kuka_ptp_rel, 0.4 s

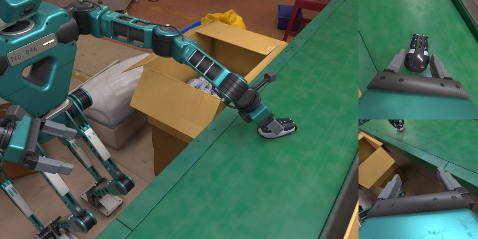R joints 26 48 -5 138 -107 77 10, 411 -157 890, 57 62 -54, 71 -70 -6, 94. L joints 85 17 -84 38 -139 79 79, 711 324 792, 40 55 -73, 81 -58 0, 65. Torso joints 7. Camera 918 -415 1434, -45 60 -66, 80 59 0

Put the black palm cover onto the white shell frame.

L: PTP_REL {A1 -0.75, A2 -0.16, A3 -0.21, A4 -0.30, A5 -0.28, A6 -0.64, A7 0.65}
L: GRIP(75.6)
